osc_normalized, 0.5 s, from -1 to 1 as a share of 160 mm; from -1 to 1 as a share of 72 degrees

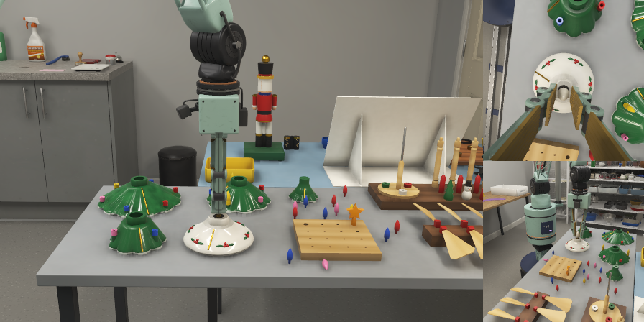R 661 -48 101, 0 0 -100, 77 64 0, 29. Base. Camera -134 -677 513, 78 55 -30, 58 -81 1

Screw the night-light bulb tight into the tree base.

[0.000, 0.000, 0.000, 0.000, 0.000, 0.076, 0.81, 0.000, 0.000, 0.000]
